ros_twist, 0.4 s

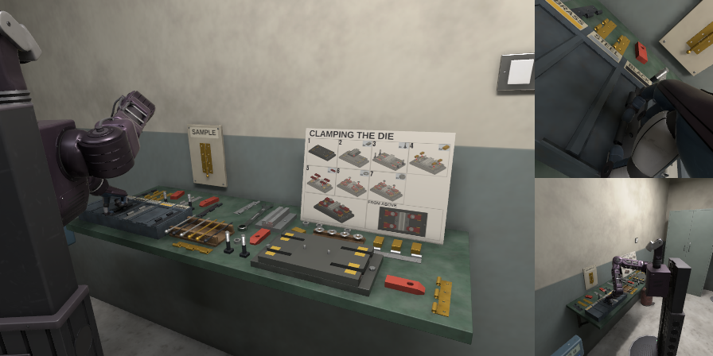R 433 15 38, 5 -2 -100, 83 -55 5, 18, tips 14 17 91, 17 58 92, 5 38 53, -8 36 47, -18 35 43. Base. Camera -653 -511 469, 96 1 -29, -1 -100 -5

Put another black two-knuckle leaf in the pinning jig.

twist: {linear: {x: 0.010, y: -0.004, z: 0.032}, angular: {x: 0.00, y: 0.00, z: 0.00}}
gripper: {position: 0.018}
thumb: {thumb_x: 0.000, thumb_y: 0.004, thumb_z: -0.001}
index: {index_x: -0.003, index_y: 0.003, index_z: 0.000}
middle: {middle_x: 0.000, middle_y: -0.003, middle_z: 0.008}
ring: {ring_x: 0.000, ring_y: -0.001, ring_z: 0.006}
little: {little_x: 0.000, little_y: 0.000, little_z: 0.000}
cmd_vel: {linear: {x: 0.000, y: 0.000}, angular: {z: 0.000}}
